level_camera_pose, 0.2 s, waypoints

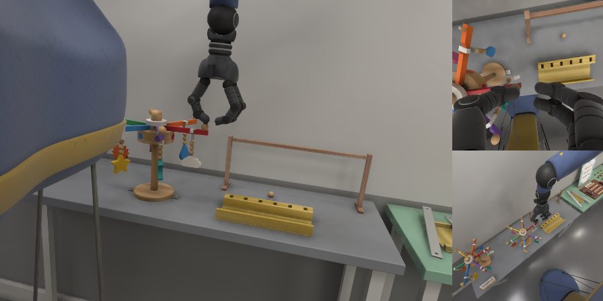R -20 163 895, -1 100 1, 91 1 -42, 24, tips 0 -26 164, 15 21 160, -15 21 160. Base. Camera 404, 2 26 97, 100 -9 0
R495541474499600501591501458024t500500500i500500500m500500500 B500500500

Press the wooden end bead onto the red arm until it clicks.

R495539474500600500591500458028t500496501m500501500
